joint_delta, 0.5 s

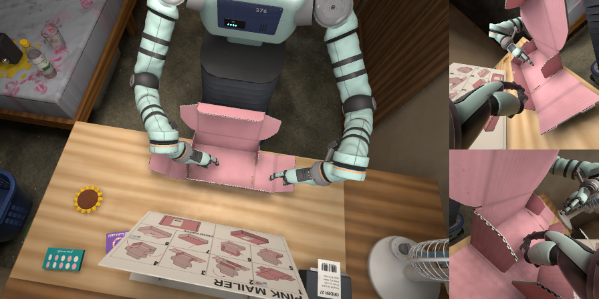R joints 52 23 -18 87 100 -112 -13, 535 -82 770, 0 -3 -100, 1 100 -3, 0, tips 28 66 79, 24 92 102, 4 34 54. L joints 56 40 -13 86 114 -113 -10, 572 192 841, 0 1 -100, -18 98 1, 0, tips 27 -66 79, 24 -92 102, 4 -33 53. Torso joints 156. Base. Camera 820 -4 1600, -39 -1 -92, -14 99 5

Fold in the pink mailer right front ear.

R501498488497483495504500t500501500i500493503m500500500 L483452513426373585450500t501500501i500500500m500500500 T499 B500500500
